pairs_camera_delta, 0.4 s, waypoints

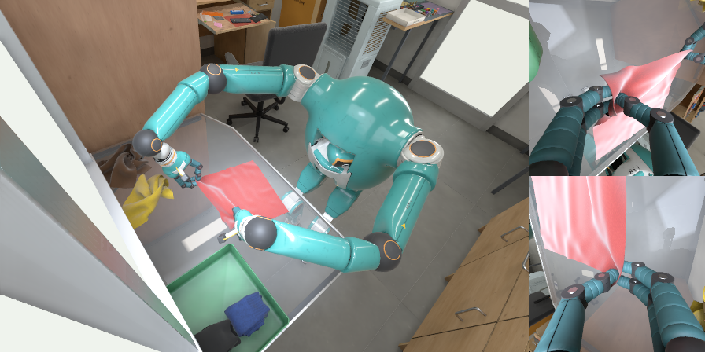R -233 9 866, 31 41 86, -71 70 -7, 0, tips 0 -6 144, 12 9 146, -12 6 145. L -81 141 780, -31 7 95, -33 -94 -4, 0, tips 0 6 144, 12 -8 146, -12 -7 145. Base. Camera 1574, 12 -61 -78

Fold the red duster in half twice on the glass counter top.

R: position x=-14 y=-36 z=-49 rotation rx=-5.7 ry=-6.8 rz=+5.1 grip=+35 thumb thumb_x=+0 thumb_y=-22 thumb_z=+1 index index_x=+0 index_y=+16 index_z=+0 middle middle_x=+0 middle_y=+19 middle_z=+1 | L: position x=+28 y=-6 z=-64 rotation rx=-5.6 ry=-2.7 rz=-7.8 grip=+36 thumb thumb_x=+0 thumb_y=+21 thumb_z=+2 index index_x=+0 index_y=-17 index_z=+0 middle middle_x=+0 middle_y=-18 middle_z=+2
